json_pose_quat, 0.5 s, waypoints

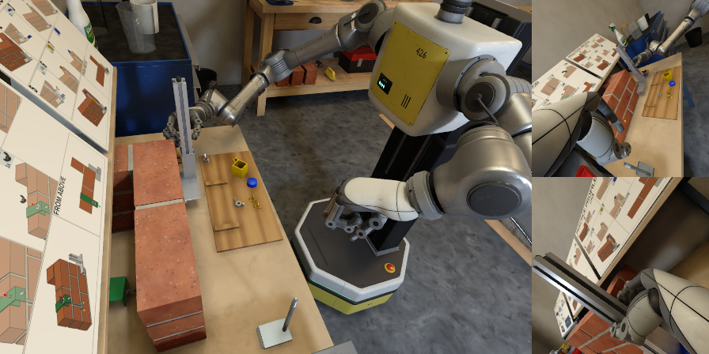R 729 -73 200, 5 100 1, 100 -5 2, 30, tips 15 27 134, 24 73 136, 7 73 135, -11 74 131. L 508 391 309, 13 -2 -99, -69 71 -11, 10, tips 15 -32 134, 17 -70 136, 7 -47 81, -11 -44 72. Base. Camera 774 637 732, -28 -66 -70, -95 31 9
{"right": {"position": [0.729, -0.073, 0.200], "rotation": [0.485, -0.505, -0.489, -0.520], "gripper": 0.030, "thumb": [0.015, 0.027, 0.134], "index": [0.024, 0.073, 0.136], "middle": [0.007, 0.073, 0.135], "ring": [-0.011, 0.074, 0.131]}, "left": {"position": [0.508, 0.391, 0.309], "rotation": [0.055, -0.378, 0.923, -0.035], "gripper": 0.010, "thumb": [0.015, -0.032, 0.134], "index": [0.017, -0.070, 0.136], "middle": [0.007, -0.047, 0.081], "ring": [-0.011, -0.044, 0.072]}, "base": [0.000, 0.000, 0.000]}

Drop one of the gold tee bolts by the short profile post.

{"right": {"position": [0.726, -0.125, 0.218], "rotation": [0.455, -0.556, -0.496, -0.488], "gripper": 0.047, "thumb": [0.013, 0.018, 0.134], "index": [0.024, 0.083, 0.136], "middle": [0.006, 0.083, 0.135], "ring": [-0.011, 0.083, 0.131]}, "left": {"position": [0.519, 0.287, 0.230], "rotation": [0.096, -0.038, 0.992, -0.069], "thumb": [0.016, -0.032, 0.134], "middle": [0.007, -0.048, 0.080], "ring": [-0.011, -0.044, 0.071]}}
